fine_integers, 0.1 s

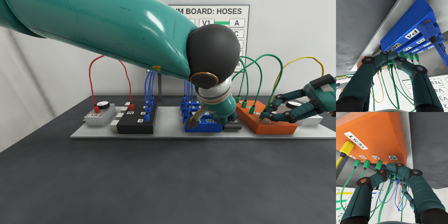R 512 -302 74, 42 58 -70, -91 32 -28, 0, tips 0 -7 143, 12 -4 142, -12 14 146. L 505 -144 71, 59 -40 -70, 74 61 28, 0, tips 0 7 144, 12 4 141, -12 -14 147. Base. Head 0 29. Camera 199 0 248, 88 0 -48, 0 -100 0
51169,-30204,7380,-14679,18440,2719,0,0,-662,14349,1151,-385,14166,-1152,1365,14648,50496,-14438,7137,11267,20589,-931,0,0,682,14394,1152,441,14139,-1152,-1354,14707,0,0,0,14,5000

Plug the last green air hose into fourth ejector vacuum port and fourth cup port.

51150,-30153,6066,-14693,18468,2740,0,0,1873,12689,1151,-1749,13275,-1151,-1739,12952,50535,-14390,5694,11293,20641,-910,17,0,-2063,12535,1151,1686,13366,-1152,1751,13108,0,-10,-1,14,5000
